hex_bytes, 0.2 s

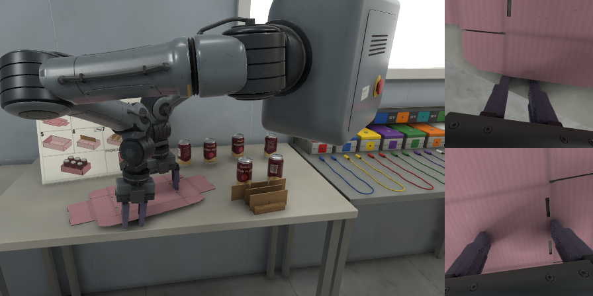R -194 496 887, 0 100 0, 86 0 51, 93. L -236 495 706, -12 99 -8, 91 14 40, 32. Base. Camera 511, 1 36 93, 100 -2 0

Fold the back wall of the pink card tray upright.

80080080080080080000080E8017F38227D6738A8D800800800
